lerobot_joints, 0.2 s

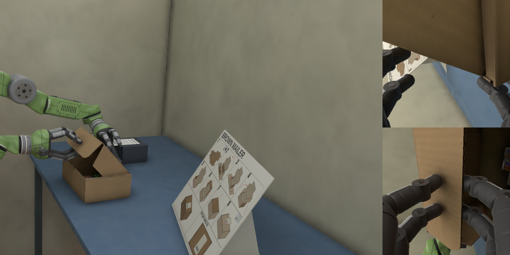R joints -58 -36 41 86 -68 -68 -73, 468 19 159, 100 0 -5, -5 1 -100, 9, tips 19 -11 146, 18 14 146, -18 14 146, -18 -12 145. L joints 11 30 28 16 103 -110 -85, 622 68 95, 7 -93 -37, 21 37 -90, 74, tips 19 44 147, 18 -46 146, -18 -46 146, -18 46 146. Torso joints 700. Base. Camera 75 -1371 603, 50 83 -25, 87 -49 9
{"right_j1.pos": -57.9, "right_j2.pos": -36.2, "right_j3.pos": 40.5, "right_j4.pos": 86.1, "right_j5.pos": -67.9, "right_j6.pos": -68.0, "right_j7.pos": -73.3, "right_grip.pos": 7, "right_thumb_x.pos": 18.6, "right_thumb_y.pos": -10.8, "right_thumb_z.pos": 145.7, "right_index_x.pos": 18.4, "right_index_y.pos": 14.4, "right_index_z.pos": 146.4, "right_middle_x.pos": -18.4, "right_middle_y.pos": 14.0, "right_middle_z.pos": 145.6, "right_ring_x.pos": -18.4, "right_ring_y.pos": -12.2, "right_ring_z.pos": 144.9, "left_j1.pos": 11.1, "left_j2.pos": 30.4, "left_j3.pos": 28.0, "left_j4.pos": 16.5, "left_j5.pos": 103.0, "left_j6.pos": -110.0, "left_j7.pos": -84.8, "left_grip.pos": 59, "left_thumb_x.pos": 18.7, "left_thumb_y.pos": 43.7, "left_thumb_z.pos": 146.7, "left_index_x.pos": 18.4, "left_index_y.pos": -46.2, "left_index_z.pos": 146.3, "left_middle_x.pos": -18.4, "left_middle_y.pos": -46.0, "left_middle_z.pos": 146.4, "left_ring_x.pos": -18.4, "left_ring_y.pos": 46.2, "left_ring_z.pos": 146.3, "t1.pos": 699.8, "forward.pos": 0.0, "left.pos": 0.0, "turn_left.pos": 0.0}

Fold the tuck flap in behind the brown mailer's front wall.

{"right_j1.pos": -57.0, "right_j2.pos": -37.1, "right_j3.pos": 43.4, "right_j4.pos": 86.0, "right_j5.pos": -58.9, "right_j6.pos": -68.6, "right_j7.pos": -79.5, "right_grip.pos": 39, "right_thumb_x.pos": 18.6, "right_thumb_y.pos": -36.8, "right_thumb_z.pos": 144.7, "right_index_x.pos": 18.4, "right_index_y.pos": 35.4, "right_index_z.pos": 145.4, "right_middle_x.pos": -18.4, "right_middle_y.pos": 36.0, "right_middle_z.pos": 145.6, "right_ring_x.pos": -18.4, "right_ring_y.pos": -36.2, "right_ring_z.pos": 145.9, "left_j1.pos": 11.0, "left_j2.pos": 28.2, "left_j3.pos": 29.9, "left_j4.pos": 17.3, "left_j5.pos": 103.0, "left_j6.pos": -109.6, "left_j7.pos": -84.2, "left_grip.pos": 57, "left_thumb_x.pos": 18.7, "left_thumb_y.pos": 41.7, "left_thumb_z.pos": 146.7, "left_index_x.pos": 18.4, "left_index_y.pos": -46.5, "left_index_z.pos": 146.3, "left_middle_x.pos": -18.4, "left_middle_y.pos": -45.6, "left_middle_z.pos": 146.5, "left_ring_x.pos": -18.4, "left_ring_y.pos": 45.8, "left_ring_z.pos": 146.3, "t1.pos": 699.7, "forward.pos": 0.1, "left.pos": 0.0, "turn_left.pos": 0.0}
